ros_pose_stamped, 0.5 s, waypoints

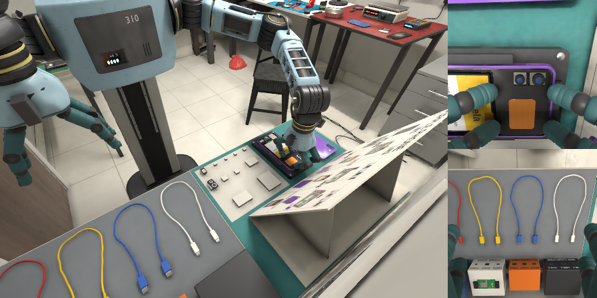R 462 -199 1047, 0 0 -100, 0 100 0, 112, tips 19 -66 131, 19 66 131, -19 66 131, -19 -66 131. L 546 294 781, 1 0 -100, 100 0 1, 39, tips 19 27 113, 19 -28 113, -19 -28 113, -19 27 112. Base. Camera 809 -123 1297, -59 37 -71, 56 83 -3
right_pose: {position: {x: 0.4625, y: -0.1989, z: 1.0466}, orientation: {x: 0.000, y: -1.000, z: 0.000, w: 0.001}}
right_gripper: {position: 0.1117}
right_thumb: {thumb_x: 0.0186, thumb_y: -0.0658, thumb_z: 0.1312}
right_index: {index_x: 0.0186, index_y: 0.0657, index_z: 0.1312}
right_middle: {middle_x: -0.0186, middle_y: 0.0657, middle_z: 0.1312}
right_ring: {ring_x: -0.0186, ring_y: -0.0657, ring_z: 0.1312}
left_pose: {position: {x: 0.5461, y: 0.2937, z: 0.7806}, orientation: {x: 0.708, y: 0.706, z: 0.004, w: 0.001}}
left_gripper: {position: 0.0388}
left_thumb: {thumb_x: 0.0186, thumb_y: 0.0274, thumb_z: 0.1125}
left_index: {index_x: 0.0186, index_y: -0.0276, index_z: 0.1129}
left_middle: {middle_x: -0.0186, middle_y: -0.0275, middle_z: 0.1128}
left_ring: {ring_x: -0.0186, ring_y: 0.0267, ring_z: 0.1124}
base: {forward: 0.0000, left: 0.0000, turn_left: 0.000}

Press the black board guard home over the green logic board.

right_pose: {position: {x: 0.4637, y: -0.1984, z: 1.0461}, orientation: {x: 0.000, y: -1.000, z: 0.000, w: 0.001}}
left_pose: {position: {x: 0.5461, y: 0.2940, z: 0.7846}, orientation: {x: 0.709, y: 0.705, z: 0.002, w: -0.001}}
left_gripper: {position: 0.0433}
left_thumb: {thumb_x: 0.0186, thumb_y: 0.0292, thumb_z: 0.1131}
left_index: {index_x: 0.0186, index_y: -0.0316, index_z: 0.1141}
left_middle: {middle_x: -0.0186, middle_y: -0.0320, middle_z: 0.1145}
left_ring: {ring_x: -0.0186, ring_y: 0.0292, ring_z: 0.1131}
base: {forward: 0.0001, left: 0.0000, turn_left: 0.000}
